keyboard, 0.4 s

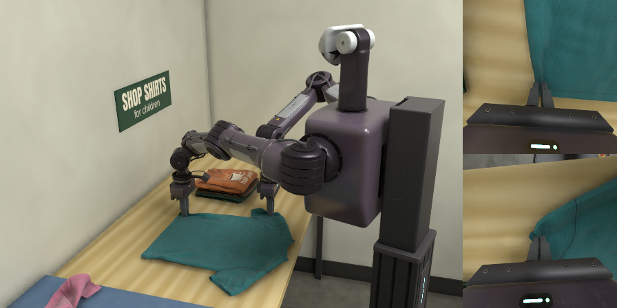R 111 743 1405, 0 100 0, -31 0 -95, 2. L -196 745 1427, 0 100 0, -32 0 -95, 5. Base. Camera 1539, -1 35 94, 100 4 0

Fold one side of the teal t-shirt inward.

R> a1 r21 s5 x2 L> r8 s1
